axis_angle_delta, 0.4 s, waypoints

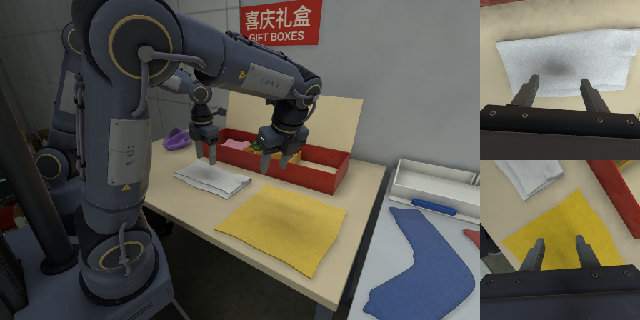R 437 -273 146, 12 33 -94, 94 -33 1, 48. L 429 14 79, -1 1 -100, -3 -100 -1, 65. Base. Camera -6 -614 433, 62 65 -44, 72 -70 -3

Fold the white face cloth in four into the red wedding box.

right position: -0.7 -2.0 1.3; rotation: 0.63 -0.17 -0.76 6.6
left position: 0.0 -1.2 -0.1; rotation: -0.02 -0.01 1.00 11.5
base: 0.0 0.0 0.0
